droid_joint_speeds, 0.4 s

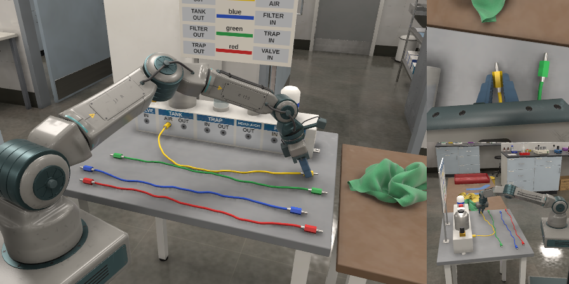R joints -3 73 -55 65 52 44 14, 711 -333 861, 20 -36 -91, -88 -47 -1, 16. Torso joints 530. Base. Camera -237 -601 1450, 75 48 -46, 54 -84 1

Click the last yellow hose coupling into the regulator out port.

[-0.07, -0.40, 0.21, 0.35, -0.04, -0.15, -0.71, 1.00, 0.000, 0.000, 0.000, 0.000]
